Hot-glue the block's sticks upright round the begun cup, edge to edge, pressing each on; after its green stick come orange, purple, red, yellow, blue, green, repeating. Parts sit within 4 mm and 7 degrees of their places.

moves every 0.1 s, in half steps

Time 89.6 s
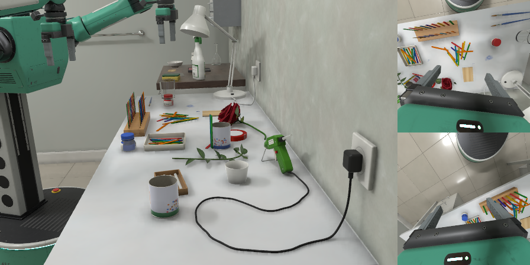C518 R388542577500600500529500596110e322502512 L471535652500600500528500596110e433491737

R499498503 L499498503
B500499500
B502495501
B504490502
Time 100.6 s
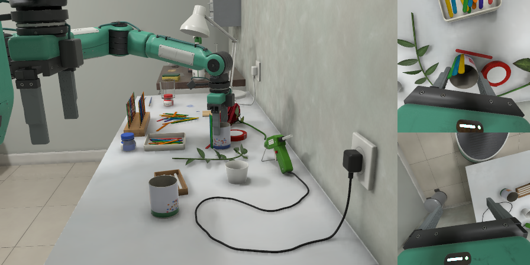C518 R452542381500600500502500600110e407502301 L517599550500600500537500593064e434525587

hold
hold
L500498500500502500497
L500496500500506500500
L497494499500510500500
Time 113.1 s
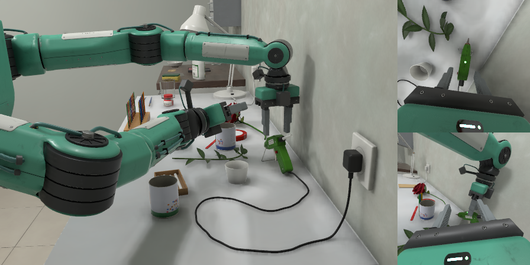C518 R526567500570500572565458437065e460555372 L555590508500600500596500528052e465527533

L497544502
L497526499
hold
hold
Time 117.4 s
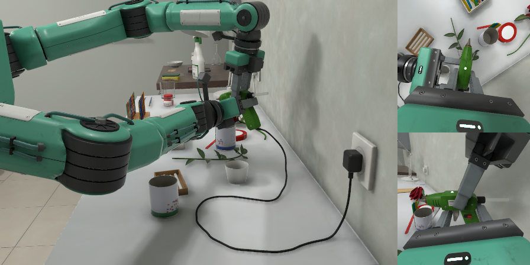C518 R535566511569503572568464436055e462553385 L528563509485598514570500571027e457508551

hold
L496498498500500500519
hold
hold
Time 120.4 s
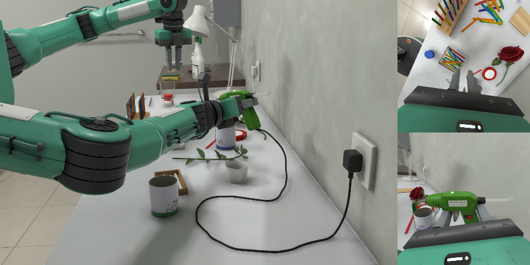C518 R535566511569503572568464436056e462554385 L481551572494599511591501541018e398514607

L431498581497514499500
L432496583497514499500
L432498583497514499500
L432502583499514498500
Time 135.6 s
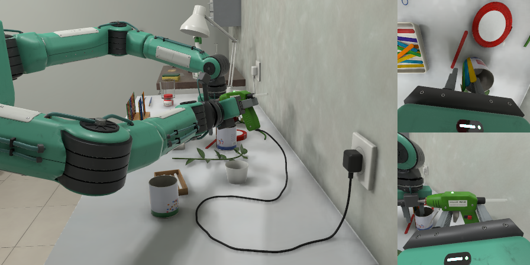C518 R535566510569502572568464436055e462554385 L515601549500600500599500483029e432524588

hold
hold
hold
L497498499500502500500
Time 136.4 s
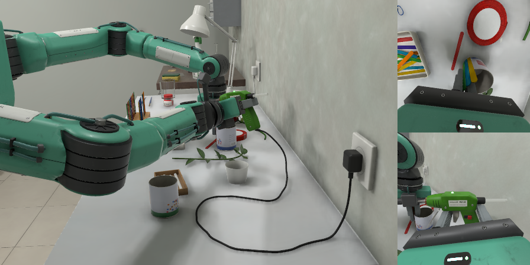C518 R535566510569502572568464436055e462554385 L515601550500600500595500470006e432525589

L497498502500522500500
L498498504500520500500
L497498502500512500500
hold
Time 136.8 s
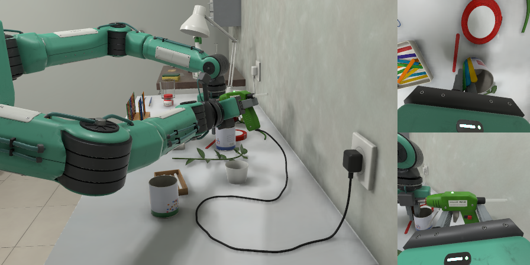C518 R535566510569502572568464436055e462554385 L514601550500600500591500459006e431525589

L499498498
hold
L499498498500500500514
hold
hold
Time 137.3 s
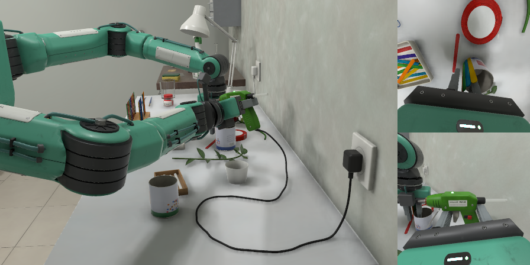C518 R535566510569502572568464436055e462554385 L514602550500600499591500459020e432525589

hold
L497492499
L497482499
L499466498e502482496
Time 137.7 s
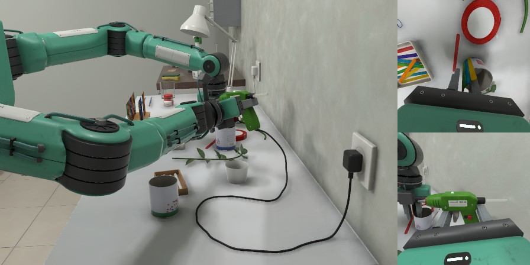C518 R535566511569502572568464436055e462554385 L514599550500600499591500459020e431525589

L498438497
L496412498502498499500
L489398504503492501500
L479402512501488502497
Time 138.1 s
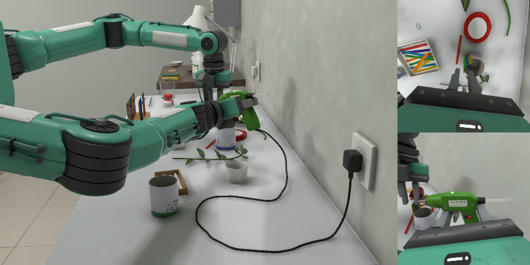C518 R535566510569502572568464436055e462554385 L513581551500600501593500462019e429518590

L451436531500486500500e457478529
L422474552502484499500
L407494563502484499500
L407498563501486502500
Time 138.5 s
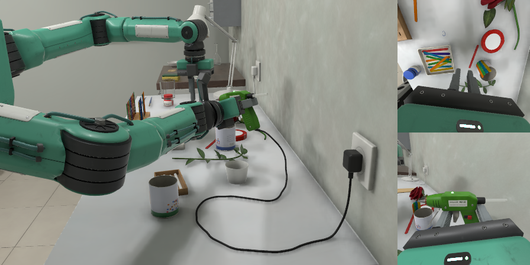C518 R535566511569502572568464436055e462554385 L497575563501600501596499473017e414517600

L408498560501486502500
L408498560503486501500
L406498561503486501500
L409498562501486502500
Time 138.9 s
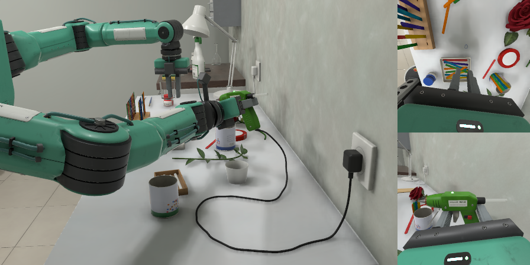C518 R535566510569502572568464436055e462554385 L477575577501600503599500483017e393522609

L409498562500486500500
L408498560502486499500
L408498560503486501500
L409498559501486502500
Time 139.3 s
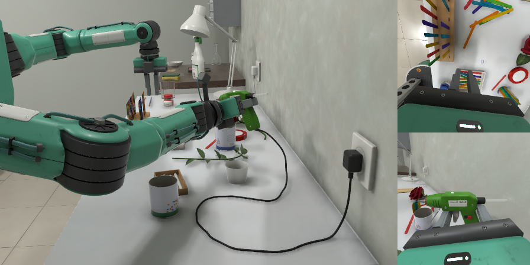C518 R535566510569502572568464436055e462554385 L458575591501600503600500494017e370529613

L417504557503486501500e416534495
L427512549503486501500e429536493
L454520529501490502500
L482526508501494502500
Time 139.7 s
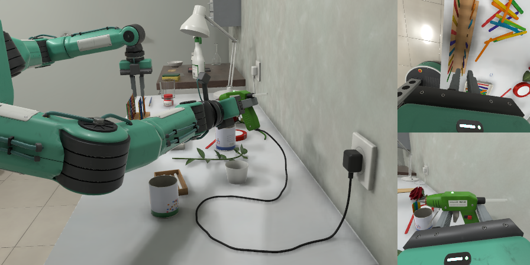C518 R535566511569502572568464436055e462554385 L445579600500600504600500503017e354536612

L497516499
hold
L497498499
hold
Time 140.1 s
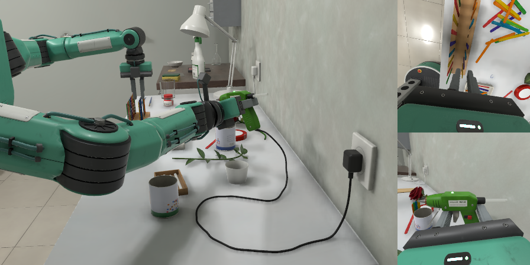C518 R535566510569502572568464436055e462554385 L445581600500600505600500504017e354536612

hold
hold
L499512498
L496528498499500498500
L496536498
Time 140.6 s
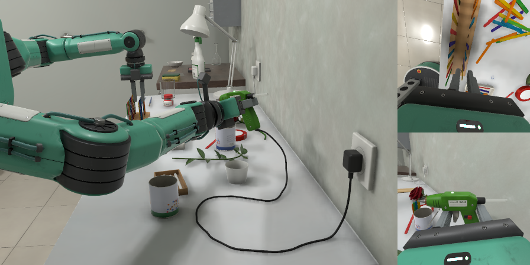C518 R535566510569502572568464436055e462554385 L445584600500600504600500504017e353536612

L497532499497500499500
L497518499
hold
hold
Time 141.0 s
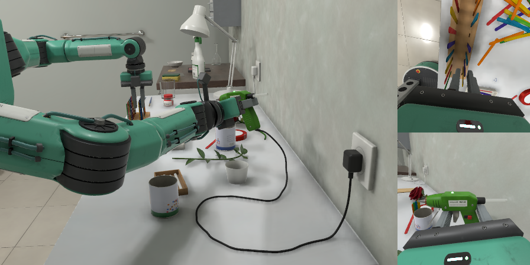C518 R535566511569502572568464436055e462554385 L445589600500600503600500504017e352536612

L499496498502500499483
hold
hold
hold
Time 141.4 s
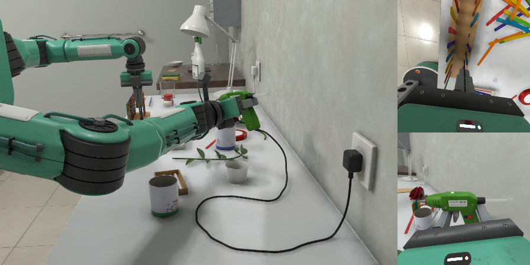C518 R535566510569502572568464436055e462554385 L445589600500600504600500504001e352536612

hold
L497492499497500499500
L498484501496500500500
L498464501
L497442499
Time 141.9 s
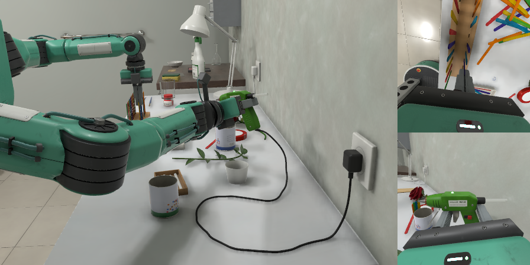C518 R535566511569502572568464436055e462554385 L445585601500600502600500504001e352536612

L498418497500502500500
L498400497500504500500e518500503
L498394497500508500500e530498504
L500396493498514501500
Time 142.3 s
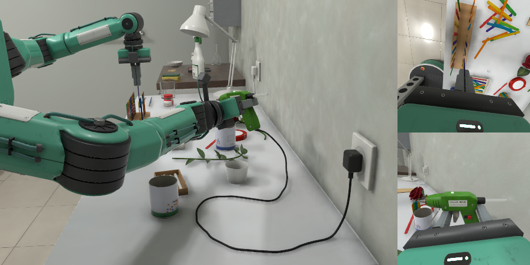C518 R535566510569502572568464436055e462554385 L445565601500600501600500500001e356536612

L521414472500518500500
L541438447500518500500
L558464428500518500500
L564484419500516500500
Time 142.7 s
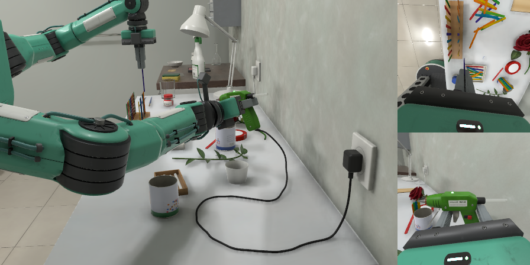C518 R535566510569502572568464436055e462554385 L453551591500600501599500487001e368529613

L565494416500516500500
L565494416500516500500
L567492415500516500500
L567490415499516498500e589462479
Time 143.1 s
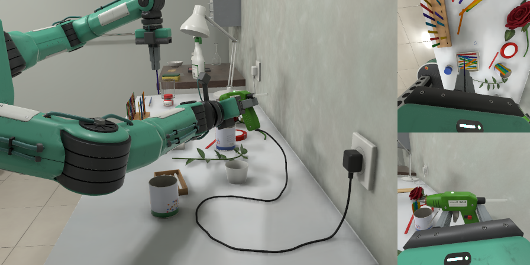C518 R535566511569502572568464436055e462554385 L468550573500600501597501475001e387521611

L565492416499516498500e585460474
L565492416499516498500
L567492415500516500500
L567492415500516500500
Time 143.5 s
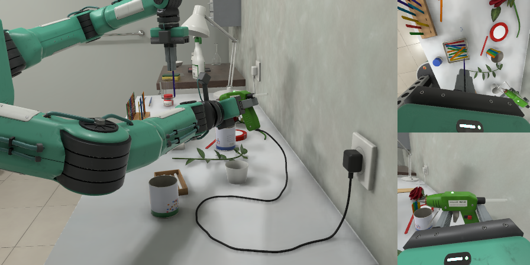C518 R535566510569502572568464436055e462554385 L482549554500600501593500463001e406513604

L565492416499516498500
L565492416499516498500e583474448
L565492416499516498500e582474441
L563492417499514498500e578480439
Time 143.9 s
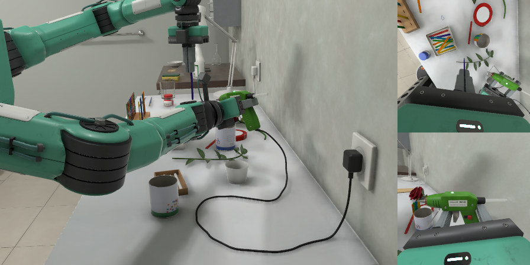C518 R535566511569502572568464436055e462554385 L497548536500600500588500452001e424507592

L555494431500512500500e567488443
L548494447500512500500e554492450
L536496466499508498500e539496464
L524498477499506498500
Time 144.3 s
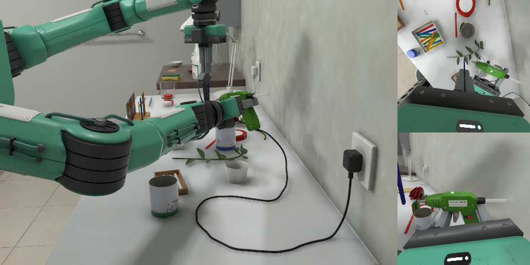C518 R535566510569502572568464436055e462554385 L508547524500600500584500445001e435505582

L512498489
hold
hold
L496496498
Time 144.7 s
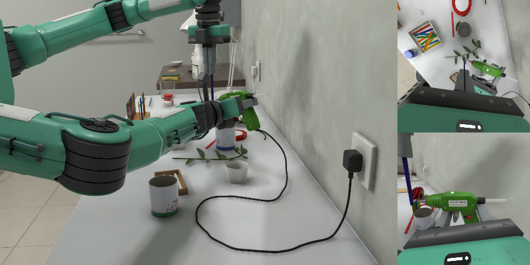C518 R535566511569502572568464436055e462554385 L510548523500600500583500444001e437505580

hold
hold
hold
L505502493
L510508490
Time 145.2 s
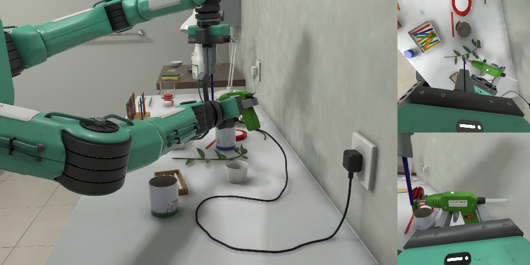C518 R535566510569502572568464436055e462554385 L510548522500600500583500444001e437505580

L508510491
L503508494
L499504498
L497500499
